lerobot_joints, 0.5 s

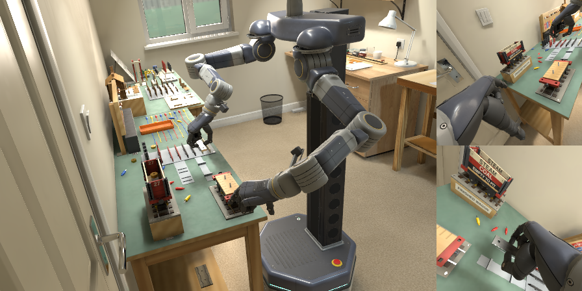R joints 11 81 -100 99 42 -83 94, 467 33 147, 0 0 -100, 100 1 0, 9, tips 17 30 107, 18 63 108, 6 45 62, -10 43 56, -22 42 51. L joints 87 62 -72 60 111 -82 -62, 435 472 142, 4 -39 -92, -84 49 -25, 72, tips 15 12 123, 15 -106 123, 6 -43 75, -10 -40 66, -21 -39 60. Torso joints 615. Base. Camera 694 1213 719, -22 -87 -43, -95 29 -11
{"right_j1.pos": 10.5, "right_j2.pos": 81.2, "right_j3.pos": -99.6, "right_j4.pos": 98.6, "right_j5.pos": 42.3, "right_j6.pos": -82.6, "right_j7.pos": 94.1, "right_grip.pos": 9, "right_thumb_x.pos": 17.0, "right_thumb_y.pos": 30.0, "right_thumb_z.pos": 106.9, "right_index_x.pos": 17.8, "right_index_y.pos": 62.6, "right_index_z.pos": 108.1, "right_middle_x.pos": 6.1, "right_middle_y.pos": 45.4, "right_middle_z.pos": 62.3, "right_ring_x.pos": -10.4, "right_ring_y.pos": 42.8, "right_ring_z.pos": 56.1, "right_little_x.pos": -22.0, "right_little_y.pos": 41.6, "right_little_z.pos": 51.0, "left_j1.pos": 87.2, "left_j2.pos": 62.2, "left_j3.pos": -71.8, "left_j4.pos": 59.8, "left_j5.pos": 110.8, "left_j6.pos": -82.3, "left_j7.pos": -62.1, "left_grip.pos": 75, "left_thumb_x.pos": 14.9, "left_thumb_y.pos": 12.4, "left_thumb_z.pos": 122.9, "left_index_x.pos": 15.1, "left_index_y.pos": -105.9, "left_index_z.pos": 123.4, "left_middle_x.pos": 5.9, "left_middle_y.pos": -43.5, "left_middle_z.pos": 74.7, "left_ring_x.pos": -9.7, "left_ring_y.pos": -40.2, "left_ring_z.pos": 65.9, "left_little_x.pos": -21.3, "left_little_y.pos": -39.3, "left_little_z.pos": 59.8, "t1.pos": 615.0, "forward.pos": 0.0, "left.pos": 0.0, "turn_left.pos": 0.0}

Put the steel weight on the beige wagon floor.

{"right_j1.pos": -3.4, "right_j2.pos": 81.5, "right_j3.pos": -96.4, "right_j4.pos": 89.9, "right_j5.pos": 44.4, "right_j6.pos": -86.9, "right_j7.pos": 96.9, "right_grip.pos": 0, "right_thumb_x.pos": 16.9, "right_thumb_y.pos": 38.8, "right_thumb_z.pos": 103.0, "right_index_x.pos": 19.8, "right_index_y.pos": 52.4, "right_index_z.pos": 102.4, "right_middle_x.pos": 6.2, "right_middle_y.pos": 45.0, "right_middle_z.pos": 62.7, "right_ring_x.pos": -10.6, "right_ring_y.pos": 43.1, "right_ring_z.pos": 56.0, "right_little_x.pos": -21.4, "right_little_y.pos": 41.1, "right_little_z.pos": 51.8, "left_j1.pos": 87.2, "left_j2.pos": 62.2, "left_j3.pos": -71.8, "left_j4.pos": 59.8, "left_j5.pos": 110.8, "left_j6.pos": -82.3, "left_j7.pos": -62.1, "left_grip.pos": 75, "left_thumb_x.pos": 15.1, "left_thumb_y.pos": 12.7, "left_thumb_z.pos": 122.5, "left_index_x.pos": 15.7, "left_index_y.pos": -105.6, "left_index_z.pos": 123.6, "left_middle_x.pos": 6.1, "left_middle_y.pos": -43.8, "left_middle_z.pos": 74.9, "left_ring_x.pos": -9.7, "left_ring_y.pos": -40.2, "left_ring_z.pos": 65.9, "left_little_x.pos": -20.7, "left_little_y.pos": -39.4, "left_little_z.pos": 59.1, "t1.pos": 615.1, "forward.pos": -0.1, "left.pos": 0.0, "turn_left.pos": 0.0}
